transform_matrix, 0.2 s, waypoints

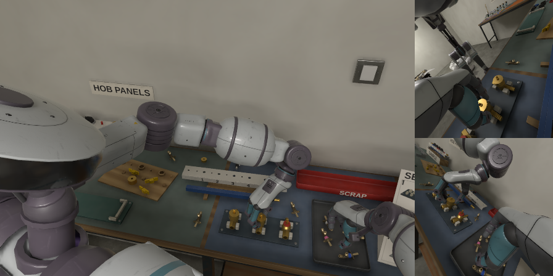R 689 -323 98, 3 12 -99, 70 70 11, 28, tips 21 24 153, 22 91 155, 9 54 93. L 652 -84 61, 1 1 -100, 97 -25 1, 29, tips 22 -33 153, 34 -80 154, 9 -85 155. Base. Camera -62 -386 954, 66 47 -59, 56 -83 -3
right matrix: -0.712 0.702 0.029 0.689 0.699 0.705 0.121 -0.323 0.065 0.106 -0.992 0.098; gripper: 0.028; thumb: 0.021 0.024 0.153; index: 0.022 0.091 0.155; middle: 0.009 0.054 0.093
left matrix: 0.245 0.969 0.009 0.652 0.969 -0.245 0.010 -0.084 0.011 0.006 -1.000 0.061; gripper: 0.029; thumb: 0.022 -0.033 0.153; index: 0.034 -0.080 0.154; middle: 0.009 -0.085 0.155
base: 0.000 0.000 0.000

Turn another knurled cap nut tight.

right matrix: -0.712 0.701 0.028 0.689 0.699 0.705 0.121 -0.323 0.065 0.106 -0.992 0.098; gripper: 0.027; thumb: 0.021 0.025 0.153; middle: 0.009 0.055 0.093
left matrix: -0.188 0.982 0.012 0.652 0.982 0.187 0.009 -0.083 0.007 0.013 -1.000 0.061; gripper: 0.030; index: 0.034 -0.081 0.154; middle: 0.009 -0.084 0.154
